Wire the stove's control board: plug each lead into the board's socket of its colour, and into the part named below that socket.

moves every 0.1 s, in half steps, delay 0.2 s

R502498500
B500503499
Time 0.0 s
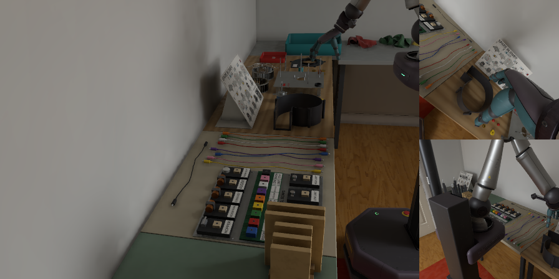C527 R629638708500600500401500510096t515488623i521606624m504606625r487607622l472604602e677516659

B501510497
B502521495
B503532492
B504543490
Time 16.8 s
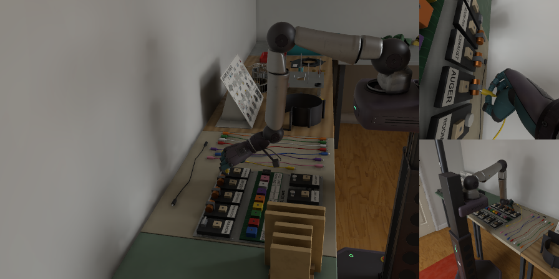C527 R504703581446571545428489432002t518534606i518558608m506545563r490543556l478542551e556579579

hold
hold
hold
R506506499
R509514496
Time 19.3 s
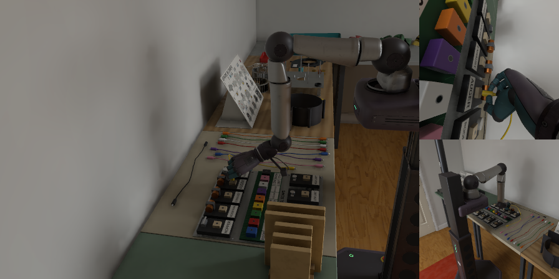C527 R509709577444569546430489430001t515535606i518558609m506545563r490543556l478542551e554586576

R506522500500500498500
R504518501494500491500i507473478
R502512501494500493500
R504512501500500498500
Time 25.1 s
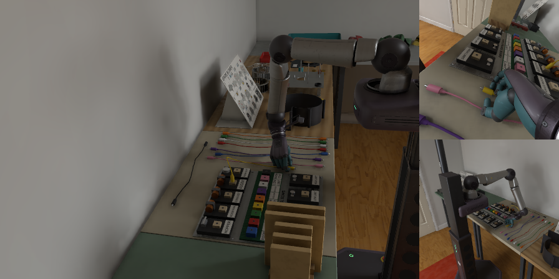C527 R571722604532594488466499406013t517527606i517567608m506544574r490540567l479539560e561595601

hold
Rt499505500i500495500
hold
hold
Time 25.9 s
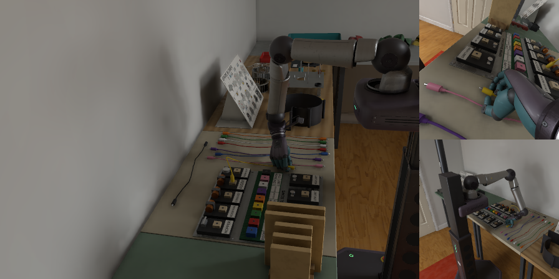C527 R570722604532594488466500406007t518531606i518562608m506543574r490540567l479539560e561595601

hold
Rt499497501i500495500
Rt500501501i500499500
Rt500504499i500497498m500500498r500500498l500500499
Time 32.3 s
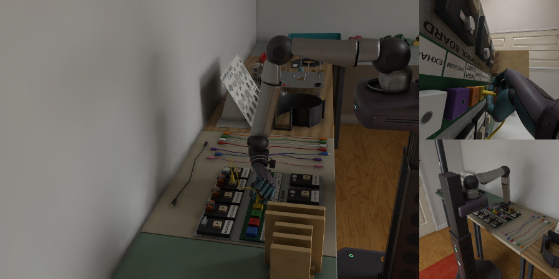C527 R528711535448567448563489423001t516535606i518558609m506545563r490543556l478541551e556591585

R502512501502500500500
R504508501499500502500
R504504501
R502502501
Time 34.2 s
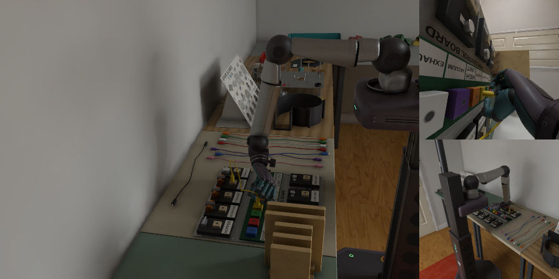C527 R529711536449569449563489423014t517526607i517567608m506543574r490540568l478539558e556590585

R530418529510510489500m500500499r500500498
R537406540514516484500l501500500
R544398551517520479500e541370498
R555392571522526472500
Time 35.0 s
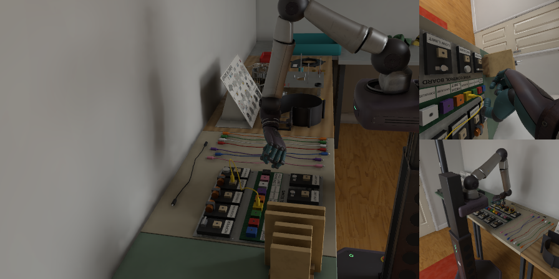C527 R542682553457585471544492411013t517527606i517567608m506543575r490540567l479539560e566556585

R594480651518536456500
R597500653515538453500
R600518650512536451500
R602548633510536452500
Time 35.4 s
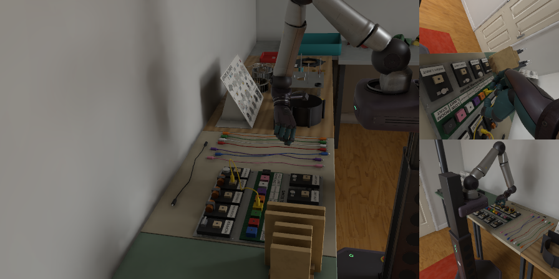C527 R559675578475596489523494403013t517527606i517567608m506543575r490540567l479539560e574543585

R603578612508536452500
R595602579505534455500
R583614551503532456500e462624559
R568614524502530460500
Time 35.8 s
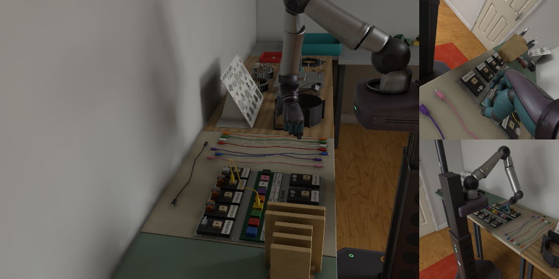C527 R577684600502600496499496400013t517527606i517567608m506543575r490540567l479539560e572551594

R556608508501530463500
R545596499499524471500
R536580497498520478500
R524552496
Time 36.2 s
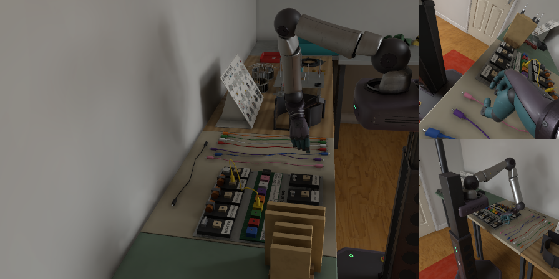C527 R590704605526596494480499402013t517527606i517567608m506543575r490540567l479539560e566573603

hold
hold
R500498500500500500500
R500498500
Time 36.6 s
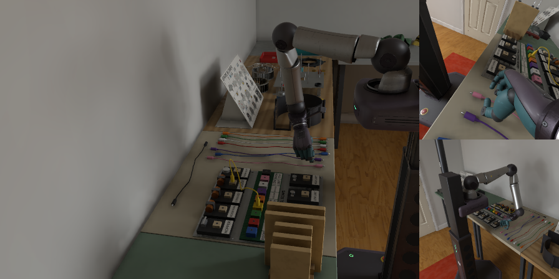C527 R594712604533594491473500404013t517527606i517567608m506543575r490540567l479539560e564585606

hold
R504502499
R515520494500498500500
R524538490500496500500
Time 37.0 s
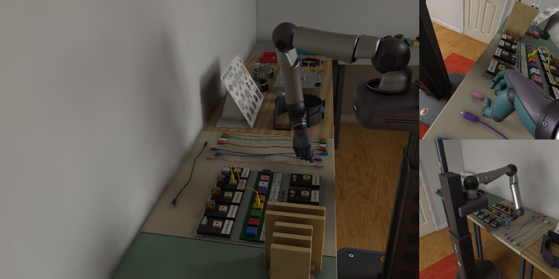C527 R594712604533594491473500404013t517527606i517567608m506543575r490540567l479539560e564585606

R530546488500494500500
R528542489500494500500
R519532493
R509524496
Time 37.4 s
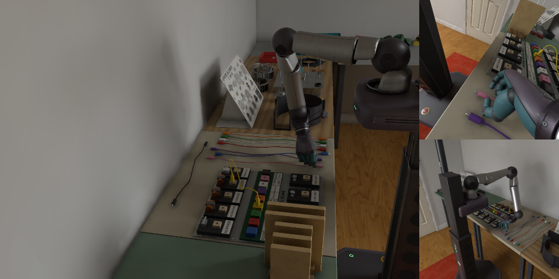C527 R597718603533594492476500403013t517527606i517567608m506543575r490540567l479539560e564590607

R502514500
R498506500
hold
Rt499500501
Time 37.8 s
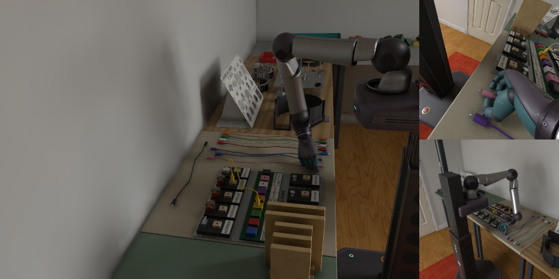C527 R599722602533594492477500403013t518527606i517567607m506543575r490540567l479539560e564594608

Ri500500501
hold
hold
Rt499505500i500495500
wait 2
Ri500495500
hold
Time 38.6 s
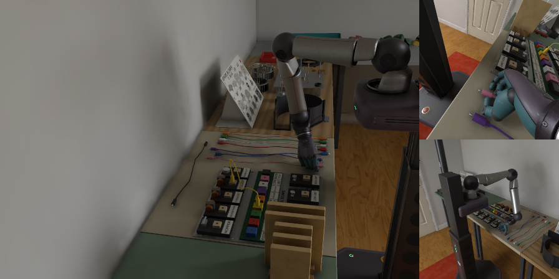C527 R599722602533594492477500403009t518530606i518564607m506543575r490540567l479539560e564594608

Rt499498501i500496501
Rt499496500i500496500
Ri500495500
Ri501495500
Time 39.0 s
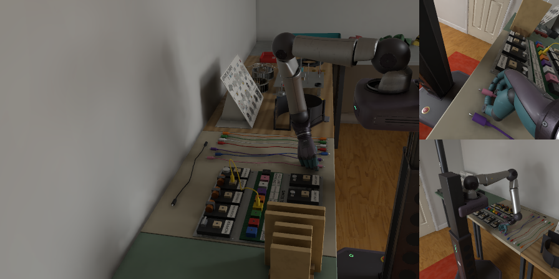C527 R599722602533594492477500403005t518532606i518559608m506543575r490540567l479539560e564594608

Ri501496501
Rt500502500i500500499m500500499r500500499
Rt500505499i500498498m500500497r500500497l500500498
Rt501508498i501496497
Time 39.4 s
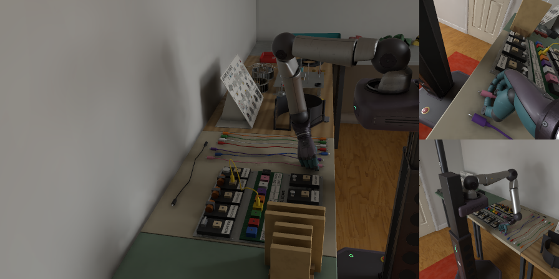C527 R599722602533594492477500403006t517529606i519555608m506543575r490540567l479539560e564594607

Ri501494497m500500497r500500497l501500497
Rt500506498i501492497m500500497r500500497
Rm500500497l501501498
R501500498m500500497r500500497l501500498
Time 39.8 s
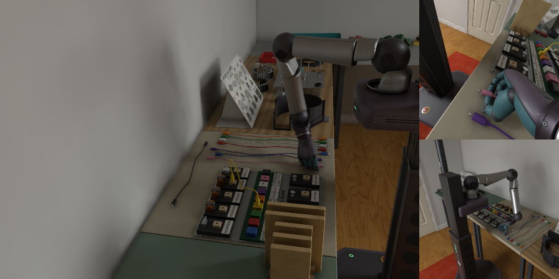C527 R599722603533594492477500403002t518533606i519556607m506543572r490540564l479539557e564594608

R501500498m500500497r500500497l500500498
R501490498
R501474496t500505497m500500497r500501497l500500498
R497454488500498508500t500504497i502492496m500500497l500501498
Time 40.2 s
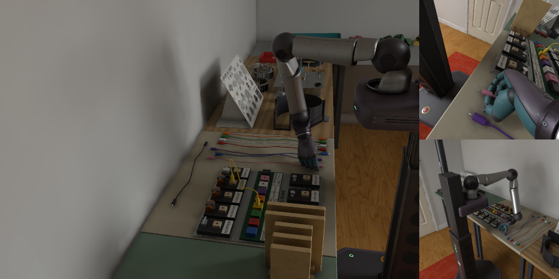C527 R599722603533594492477500403002t518533606i519556608m507544568r490540561l479540555e564594608

R490438478504494522500t500501498i501495497m500500497r500501497e511420503
R481434459506492540500t500500499m500501498r500501498
R470436440508490554500m500501500r500502499l500501499
R457446414508488562500t500502498i501494497
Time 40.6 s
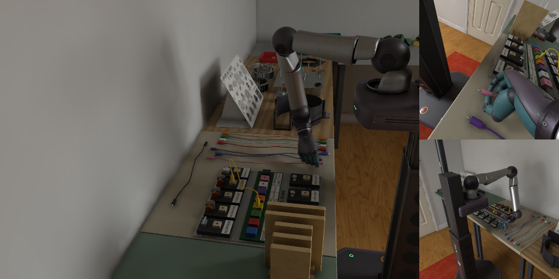C527 R598716601529596493478500402002t518533606i519557608m507544564r490541558l478540552e565587607

R448458394507486568500l500501500
R440470379504486571500
R436478372502484574500t499503498i501493497m500500499r500501499
R435486374499484570500t499504497i501493496l500500499e514550538
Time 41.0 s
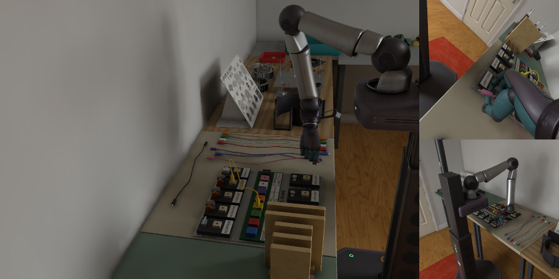C527 R589707588494600499485498401003t518532606i519556608m507545564r490542557l478541552e572570613

R439490381497486569500t500505497i502492496e493574522
R446496394494488564500t500505497i502491495e485592512
R453502407492490558500e484598508
R462512423493490545500e486592503
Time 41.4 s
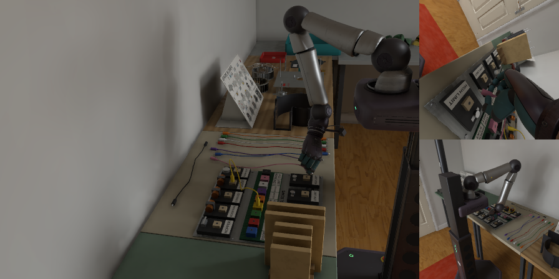C527 R577703566454589497496494400002t518533606i518556608m507545563r490543556l478542551e576576620

R471522441494494533500e486584493
R482522463497496519500t500502498i501494497m500501499e490558494
R493514481t499500499i500496498
R499504494i500495498m500500501r500499501l501500501
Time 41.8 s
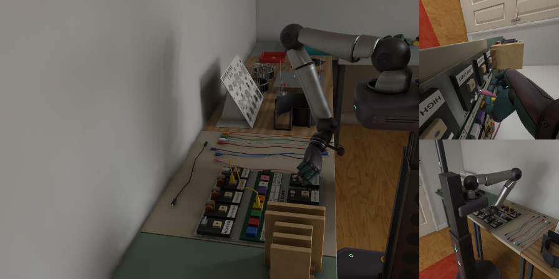C527 R568704551431572490504490401002t518533606i519556608m507545563r490543556l478542551e573591620

Ri500495497
Rm500499502
hold
hold
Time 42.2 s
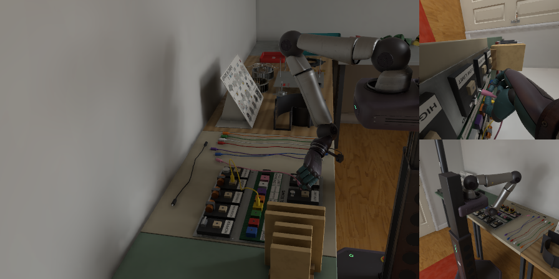C527 R567706549429569490505490401004t517532607i518556608m507545564r490542557l478541552e573596620

hold
R506504499
R512510497
R514516498
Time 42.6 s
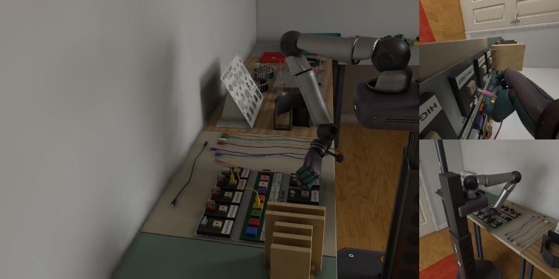C527 R567706549429569489505490401003t517532607i519556608m507544564r490542557l478541552e573596620

R514518498
R513512501
R513506501
R519500501
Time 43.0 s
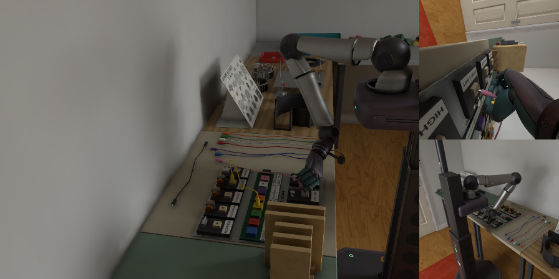C527 R568708549429569489505490401003t517532607i519556608m507544564r490542557l478541552e573599620

R523500500t501503498i501495498
R518500499t502504498
Rt502504497i501494497m500501499r499501499
Rt502505497i502492496l500500499
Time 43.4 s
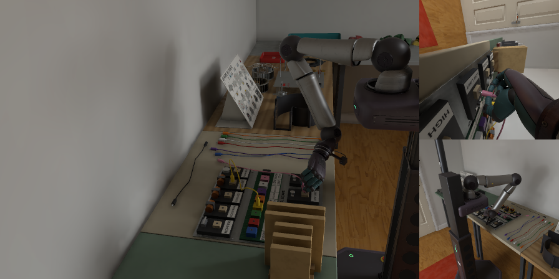C527 R571709549429569489505490401003t516532606i519556608m507544564r490542557l478541552e573600620

hold
Rt502505496i502491495m500500499r500500499
R504502499t502506496
Rt502514491i502484489m500499501r500500501l501500501
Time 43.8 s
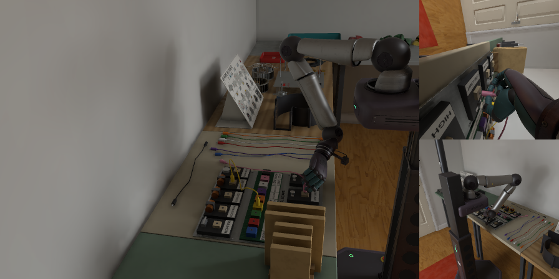C527 R572709549428569490505490401003t517533607i520556608m507545564r489543556l478542551e574601621

R506502500t504522485i504477482
Rt504524482i505475479
R506504500t505526482i506474479m500501499r500500499
R504510499t504526482i506473479l500500499
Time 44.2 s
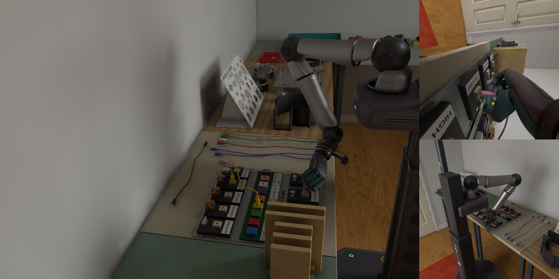C527 R572709549428569490505490401002t517533606i519556608m507544564r490543557l478541552e574601621

R504518499
R504524499500500502500t505526481i507472478
R506524499500500506500
R503520497500500502500
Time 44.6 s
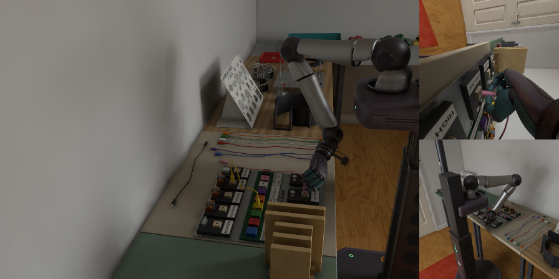C527 R572709549428569489505490401002t516535606i518557609m507545563r490543556l478541551e574602621

R501514498500500492500
R501514498
R501514498501500496500
R501510498500500502500
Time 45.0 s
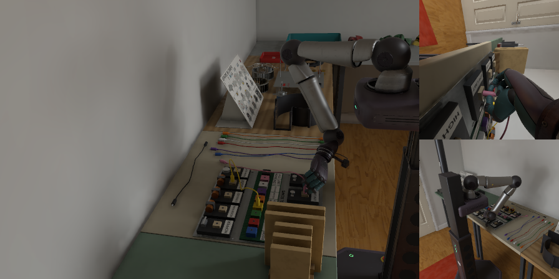C527 R572711549428568489505490401001t515535606i518557609m507545563r490543556l478541551e574604621

R503506497
R501504498
R501500498
hold
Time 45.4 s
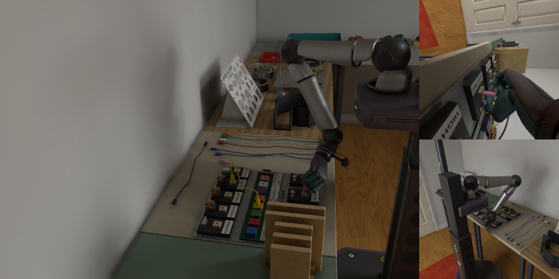C527 R572711549428569489505490401001t515535606i518557609m507545563r490543556l478541551e574603620

hold
hold
hold
Rt505523484i506474480
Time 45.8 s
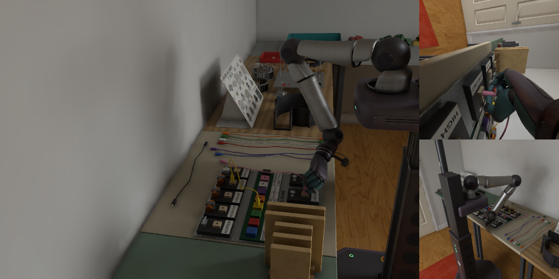C527 R572711549429569490505490401001t515535606i518557609m507545563r490543556l478541551e574603620

R503502497t503512492i503487490m500499504r500499504l500500503
Rt502499500i500503497m500500507r500498508l501498507
Rt502492500i499509498m500498509r500499506l500499505
Rt502491501i498510499m500499508r500499504l500499503
Rt502491501i499509500m500499504r500500504l500500502
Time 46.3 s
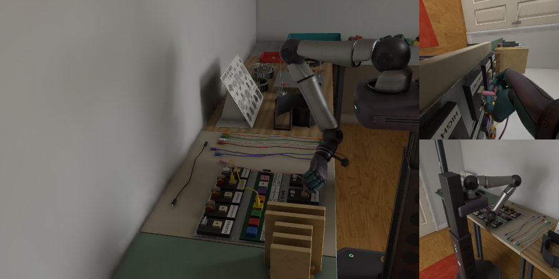C527 R572711549428569490505490401001t516535606i519558608m507545566r490542560l478541554e574603620

Rt500498500i499503500m499500503r500500504
Rm499500503r500500505
R502490501i500499501r500499504l501500501
R509468504t500501500m500501503
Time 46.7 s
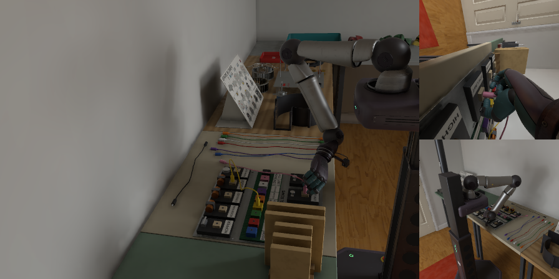C527 R573711549428569489505490401015t518525607i517568607m506543573r490541565l478540558e574603620

R513442511498502490500i500499500
R513422519491504471500m500501500r500500499l500499501
R500414533484508454500m500500499r500500498e525348510
R479416547477514444500e538334505
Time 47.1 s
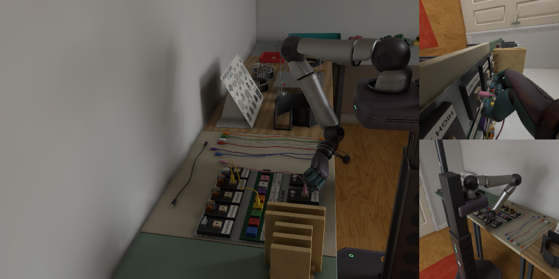C527 R574707550429570489504489401014t517527606i517568608m506544576r490540569l479540559e574599621

R460424562474520440500r500500498
R436436580472534437500
R414446592470550438500
R401460598468568446500
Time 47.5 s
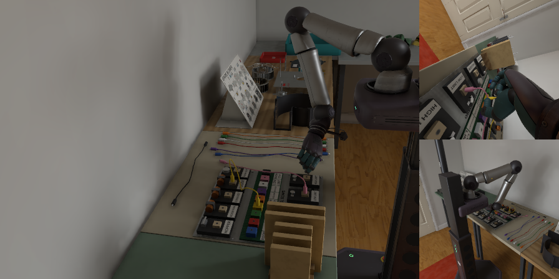C527 R572693557452586484492478403013t517527607i517567608m506544575r490540567l479539560e579572622

R400468594470582456500
R407478588473594468500
R414482582479602474500
R422486576483606482500
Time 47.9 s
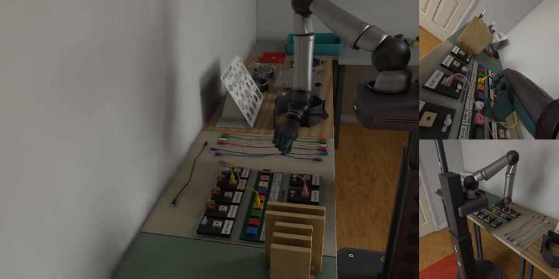C527 R557685573476595480451470418013t517527607i517567608m506544575r490540566l479539560e583557618

R428488572485608483500
R432494567486610487500
R434498566487612489500
R438506563487614489500
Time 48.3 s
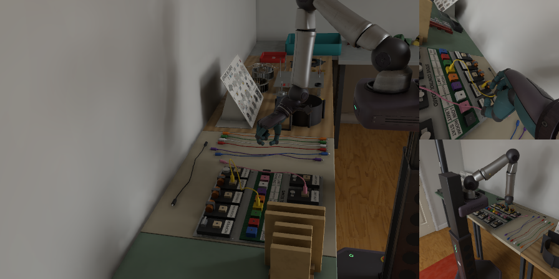C527 R542682587477596483410473466013t517527607i517567608m506544575r490540566l479539560e587554620

R440514563487614491500
R441524559487614491500
R444534556488614493500
R449544552486614495500
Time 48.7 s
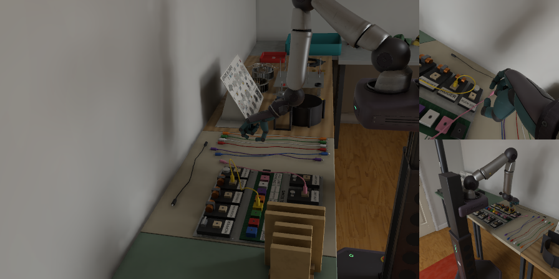C527 R529683599475596490408479532013t517527607i517567608m506544575r490540566l479539560e581554613

R454552547485614498500
R460560539486614502500e440568443
R465564534486612503500e450582465
R473566525487608505500e459594486
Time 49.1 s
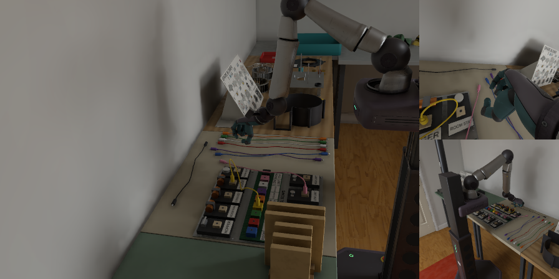C527 R519689609473596499448486584013t517527607i517567608m506544575r490540566l479539560e569559599

R476566520489604507500e468600498
R482562517492596508500
R484558517494588510500
R484556517494578510500
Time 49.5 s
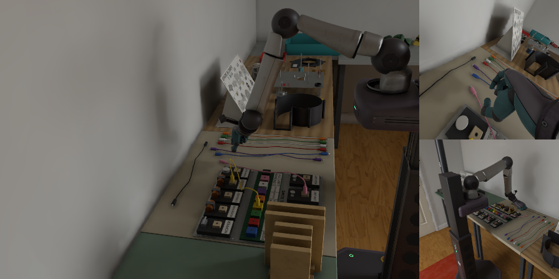C527 R512700615472595509511494599013t517527607i517567608m506544575r490540566l479539560e562573595

R483556515496568509500
R488540511498546507500
R495520505501524504500
R500504502
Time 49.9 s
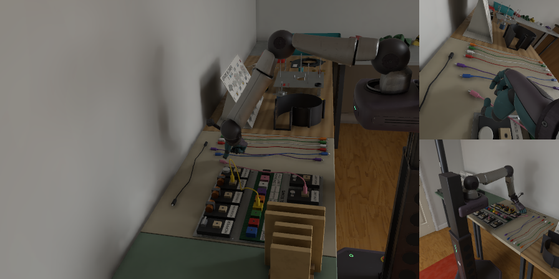C527 R509710618474594520558499582013t517527607i517567608m506544575r490540566l479539560e559591595

hold
hold
R490518511500496500500
R480536520498494500500
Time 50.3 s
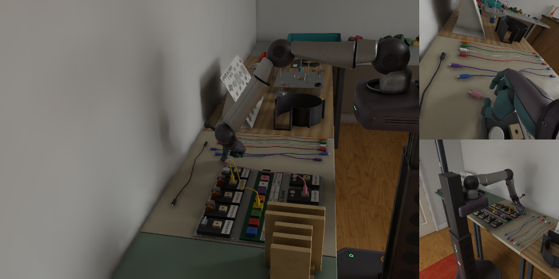C527 R508713619475594523566499575013t517527607i517567608m506544575r490540566l479539560e558596595

R477546524498494500500
R481540521499494502500
R489530515
R496522507
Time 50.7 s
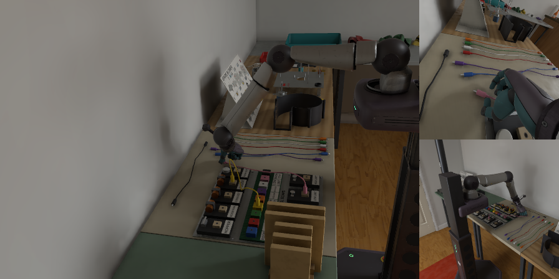C527 R505718621474594522564500577013t517527607i517567608m506544575r490540566l479539560e559602595

hold
hold
hold
Rt500504500i501495500
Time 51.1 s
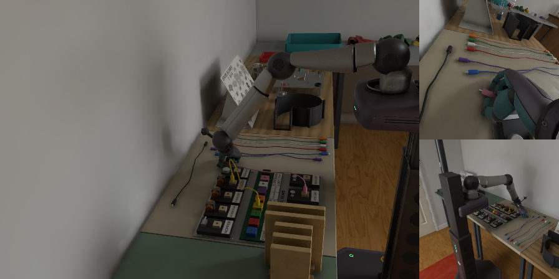C527 R503722623473594521563500578013t517527606i517567608m506544575r490540566l479539560e559608594

hold
Rt500504500
Rt500503500i500495500
Ri500495500
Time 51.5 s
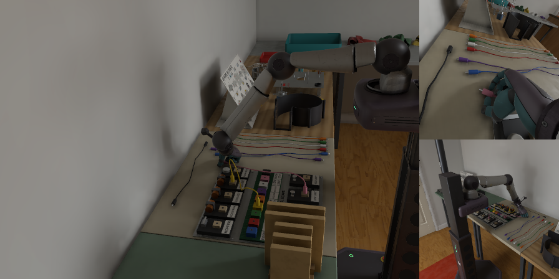C527 R503722623473594521563501578008t518530606i518563608m506544575r490540566l479539560e559608594

hold
Rt500502500i501495500
Rt500500499i500499499m500500499
Rt500503498i501497498m500500497r500501498l500501498
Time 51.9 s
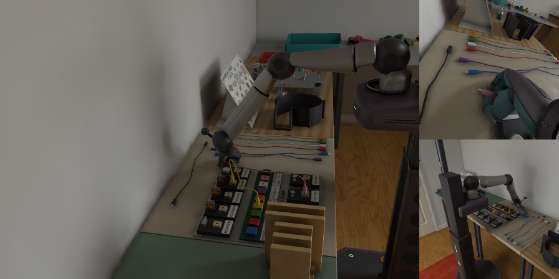C527 R503722623473594521563501578004t518532606i518559608m506543575r490540566l479539560e559608594

Rt500506497i501495497r500500497l501500497
Rt500504498i500496498m500500497r500500497l501501497
Rt500502500i500497500m500500497r500500497l501501497
Rm500500497r500500497
